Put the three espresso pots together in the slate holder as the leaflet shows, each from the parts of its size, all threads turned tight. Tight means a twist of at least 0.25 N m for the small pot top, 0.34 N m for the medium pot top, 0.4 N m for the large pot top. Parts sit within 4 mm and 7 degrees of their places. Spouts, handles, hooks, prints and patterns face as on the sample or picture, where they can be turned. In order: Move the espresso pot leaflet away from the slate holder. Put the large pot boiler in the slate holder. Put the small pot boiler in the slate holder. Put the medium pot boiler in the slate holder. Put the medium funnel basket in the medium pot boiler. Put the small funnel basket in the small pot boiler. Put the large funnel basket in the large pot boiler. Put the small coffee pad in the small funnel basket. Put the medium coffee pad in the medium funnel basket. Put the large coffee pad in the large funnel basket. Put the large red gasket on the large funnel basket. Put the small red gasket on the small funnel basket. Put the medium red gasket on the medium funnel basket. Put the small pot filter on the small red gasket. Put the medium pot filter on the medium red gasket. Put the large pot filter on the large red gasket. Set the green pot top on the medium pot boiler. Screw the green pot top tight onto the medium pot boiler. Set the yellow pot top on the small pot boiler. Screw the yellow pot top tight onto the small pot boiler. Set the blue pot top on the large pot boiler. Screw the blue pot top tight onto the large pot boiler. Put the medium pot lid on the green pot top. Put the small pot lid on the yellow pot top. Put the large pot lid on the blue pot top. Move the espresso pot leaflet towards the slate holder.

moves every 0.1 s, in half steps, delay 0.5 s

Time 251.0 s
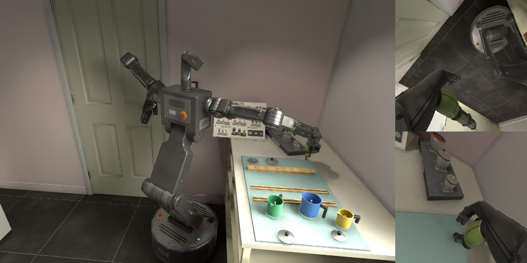C525 R673680554500600501557499582026t515526625i524567625m507567626r490540566l478540559e596602513 L407656644479530407510406468096t515512623i521394624m504394625r487393622l472396602e386557649

R486496515500498500500
R469494529498496500500
R451494545498494500500
R438492560500492500500
R429492569500492500500
R427490573500492500500
R425492573500490500500e492484495
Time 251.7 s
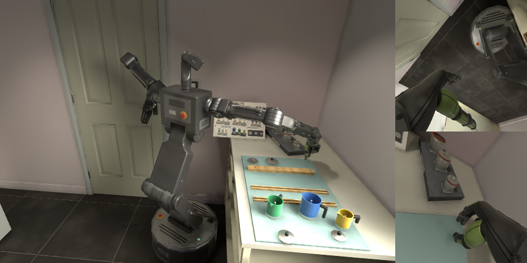C525 R671680556500600501557500583026t515526625i524567625m507567626r490540566l478540559e595601512 L407656644479530407510406468096t515512623i521394624m504394625r487393622l472396602e386557649

R425492573502490500500
R425492573502490500500
R425492573500490502500
R425492573500490502500
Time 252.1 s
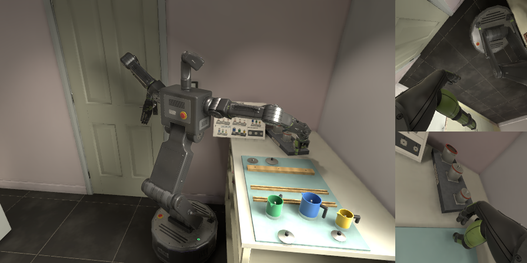C525 R658679569500600500552500585026t515526625i524567625m507567626r490540566l478540559e593595510 L407656644479530407510406468096t515512623i521394624m504394625r487393622l472396602e386557649

R425494573500490500500
R427494573500492500500
R427492571502492500500
R427492571502490500500
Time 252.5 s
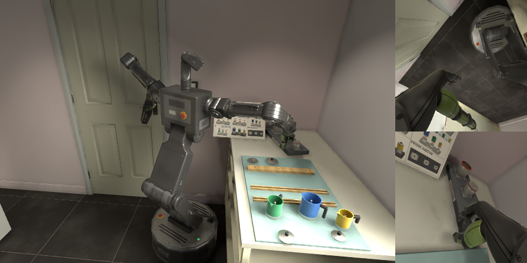C525 R641678585501600500545500589026t515526625i524567625m507567626r490540566l478540559e593593511 L407656644479530407510406468096t515512623i521394624m504394625r487393622l472396602e386557649

R427492571500490502500
R427492571500490502500
R427492571500490500500
R431492570500492500500
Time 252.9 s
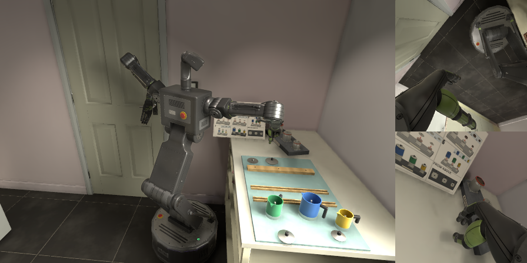C525 R625676601500600500539500592026t515526625i524567625m507567626r490540566l478540559e596597514 L407656644479530407510406468096t515512623i521394624m504394625r487393622l472396602e386557649

R438494562500492500500e521568556
R451496547500494500500
R467496531500496500500
R485498513
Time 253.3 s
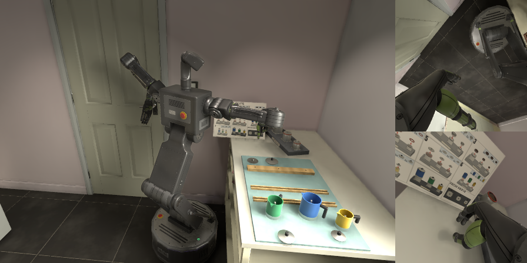C525 R609675617500600500531500595026t515526625i524567625m507567626r490540566l478540559e601611521 L407656644479530407510406468096t515512623i521394624m504394625r487393622l472396602e386557649

R496498502
hold
hold
hold
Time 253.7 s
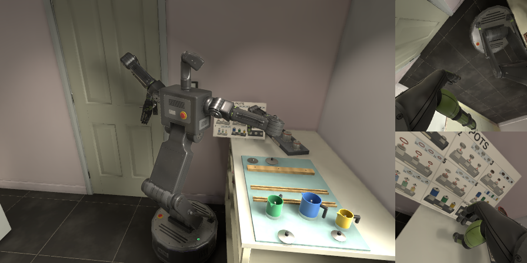C525 R596674629500600500527500596026t515526625i524567625m507567626r490540566l478540559e605623532 L407656644479530407510406468096t515512623i521394624m504394625r487393622l472396602e386557649

hold
hold
R502500498
hold
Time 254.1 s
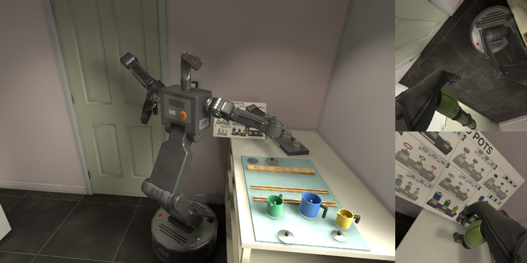C525 R595674630500600500526500597026t515526625i524567625m507567626r490540566l478540559e605624532 L407656644479530407510406468096t515512623i521394624m504394625r487393622l472396602e386557649

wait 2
B497499496
B490496484
B479492467
B469488451
B462485440
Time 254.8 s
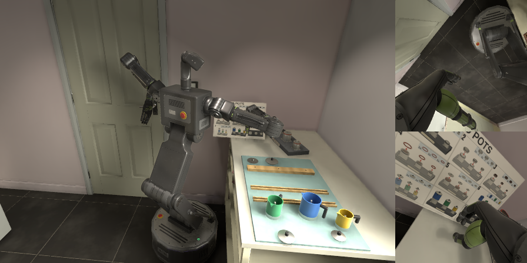C525 R595674630500600500526500597026t515526625i524567625m507567626r490540566l478540559e605624532 L407656644479530407510406468096t515512623i521394624m504394625r487393622l472396602e386557649

B458484435
B458485435
B462486440
B468488450
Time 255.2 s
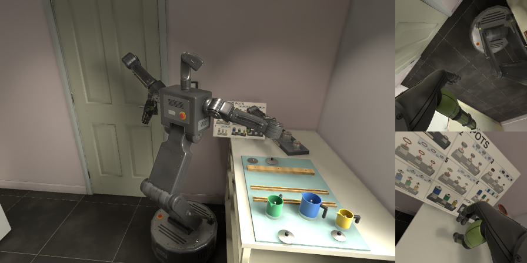C525 R597674617500600499533501595026t515526625i524567625m507567626r490540566l478540559e597623512 L410656644473529408508406468096t515512623i521394624m504394625r487393622l472396602e390557648

B477491464
B488496480
hold
hold
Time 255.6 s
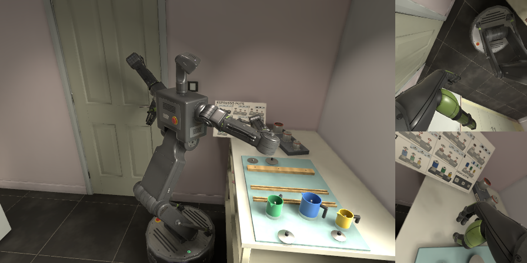C525 R595674573500600500551500586026t515526625i524567625m507567626r490540566l478540559e576624473 L417655636456530416501406466096t515512623i521394624m504394625r487393622l472396602e399557647

hold
hold
hold
hold
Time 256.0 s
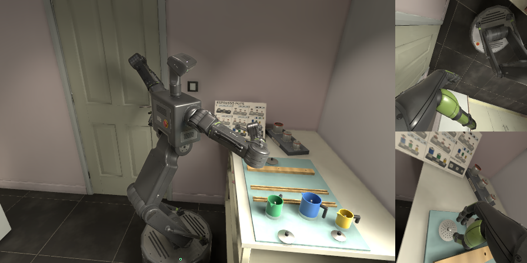C525 R591674554500600500559500581026t515526625i524567625m507567626r490540566l478540559e566624460 L420656634448530420498406466096t515512623i521394624m504394625r487393622l472396602e402558646

hold
hold
hold
R501512502
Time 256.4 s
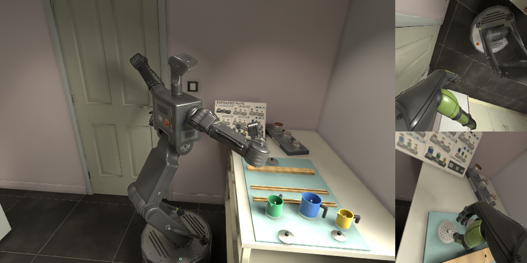C525 R592674556500600500558500581026t515526625i524567625m507567626r490540566l478540559e566624460 L420656635448530420498406466096t515512623i521394624m504394625r487393622l472396602e402557646

R501524504500498500500
R501528504
R501524504
R501514502
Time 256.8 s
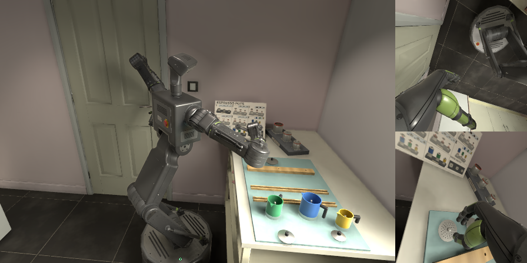C525 R591674555500600500558500581026t515526625i524567625m507567626r490540566l478540559e566624460 L420656635448530420498406466096t515512623i521394624m504394625r487393622l472396602e402557646

hold
hold
hold
hold
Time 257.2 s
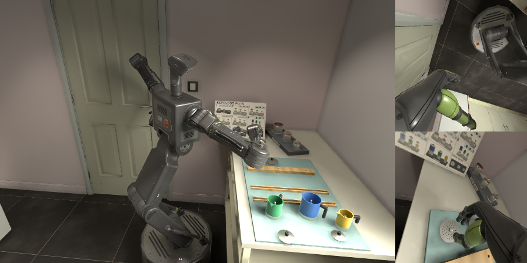C525 R592679556500600500558500582026t515526625i524567625m507567626r490540566l478540559e566626461 L420656635448530420498406466096t515512623i521394624m504394625r487393622l472396602e402557646

hold
R500498500
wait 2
R500510500
R502522499t500502500i500499500m500499499
R499526498
R499524498t500506500i500495500m500494500
R500522500m500495500
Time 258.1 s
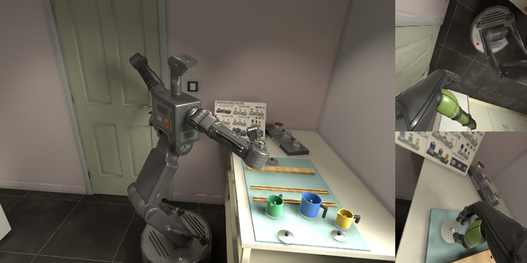C525 R592680556500600500558500582026t515526625i524567625m507567626r490540566l478540559e566627461 L420656635448530420498406466096t515512623i521394624m504394625r487393622l472396602e402557646

R500518500t500505500i500495500m500495500
R500510500t500505500i500495500m500495500
Rt500505500i500495500m500495500
Rt500505500i500495500m500495500
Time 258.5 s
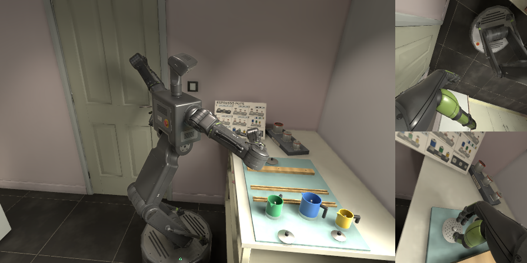C525 R592685556500600500557500582023t515528625i524566625m507566625r490540566l478540559e565628461 L420656635448530420498406466096t515512623i521394624m504394625r487393622l472396602e402557646

Rt500505500i500495500m500495500
Rt500500499i500499500m500495500
Rt500504499i499497499m500499499
hold
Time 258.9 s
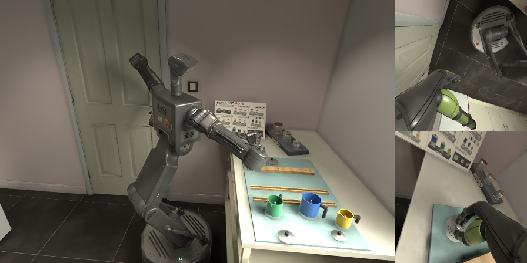C525 R592688556500600500557500582010t515535625i524560625m507559625r490540566l478540559e565630461 L420656635448530420498406466096t515512623i521394624m504394625r487393622l472396602e402557646

Rt500502500i500499500m500501500
Rt500499500i500501500m500501500
Rt500496500i500503500m500503500
Rt500495500i500505500m500506500
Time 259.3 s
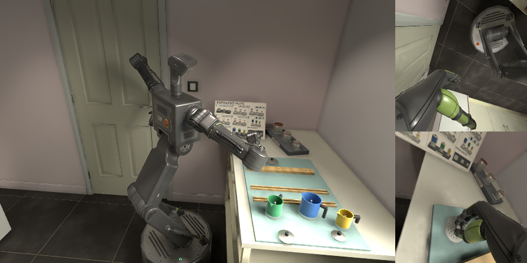C525 R592688556500600500558500582005t515536625i524557626m507554626r490540566l478540559e565630461 L420656635448530420498406466096t515512623i521394624m504394625r487393622l472396602e402557646

Rt500489499i500512499m500513500
Rt500492499i500508499m500510500
Rt500495500
Rt500499500
